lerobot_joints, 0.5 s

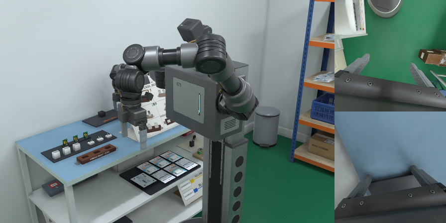R joints 81 108 -123 53 -56 26 31, 16 -851 814, 0 0 -100, -19 98 0, 110. L joints 137 17 -126 87 -74 46 153, 546 203 1171, 0 0 -100, 0 100 0, 110. Torso joints 711. Base. Camera 1086 1130 1703, -55 -75 -38, -80 60 -2
{"right_j1.pos": 81.2, "right_j2.pos": 108.2, "right_j3.pos": -122.9, "right_j4.pos": 52.8, "right_j5.pos": -56.5, "right_j6.pos": 25.9, "right_j7.pos": 30.8, "right_grip.pos": 100, "left_j1.pos": 137.4, "left_j2.pos": 16.7, "left_j3.pos": -126.0, "left_j4.pos": 87.4, "left_j5.pos": -73.8, "left_j6.pos": 45.7, "left_j7.pos": 152.6, "left_grip.pos": 100, "t1.pos": 711.3, "forward.pos": 0.0, "left.pos": 0.0, "turn_left.pos": 0.0}

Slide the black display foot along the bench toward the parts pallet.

{"right_j1.pos": 80.0, "right_j2.pos": 107.3, "right_j3.pos": -118.0, "right_j4.pos": 56.2, "right_j5.pos": -59.0, "right_j6.pos": 22.2, "right_j7.pos": 33.5, "right_grip.pos": 100, "left_j1.pos": 137.0, "left_j2.pos": 16.4, "left_j3.pos": -126.5, "left_j4.pos": 86.5, "left_j5.pos": -73.8, "left_j6.pos": 45.9, "left_j7.pos": 151.8, "left_grip.pos": 100, "t1.pos": 711.4, "forward.pos": -0.4, "left.pos": 0.0, "turn_left.pos": -0.2}
